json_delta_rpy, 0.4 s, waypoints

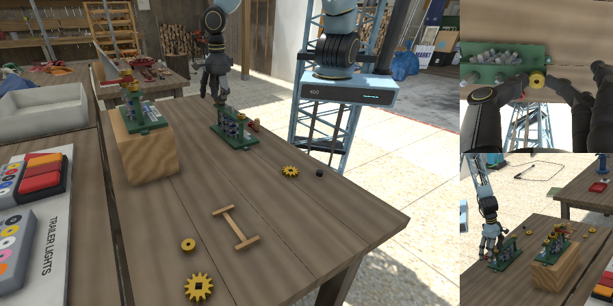R 334 -413 132, 0 -1 -100, -65 -76 0, 21, tips 0 -23 175, 30 95 176, 0 22 177, -30 95 176. Base. Camera 1179 -36 436, -79 -31 -52, -36 93 -2

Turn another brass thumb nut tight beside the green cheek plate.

{"arm": {"position": {"x": -0.6, "y": 2.2, "z": 0.9}, "rotation": {"roll": 0.4, "pitch": -0.2, "yaw": -46.3}, "grip": 0.05, "thumb": {"thumb_x": 0.0, "thumb_y": 27.2, "thumb_z": -12.6}, "index": {"index_x": 0.0, "index_y": -0.9, "index_z": 0.4}, "middle": {"middle_x": 0.0, "middle_y": -41.4, "middle_z": -23.1}, "ring": {"ring_x": 0.0, "ring_y": -0.6, "ring_z": 0.2}}, "base": {"forward": -0.2, "left": 0.0, "turn_left": 0.0}}
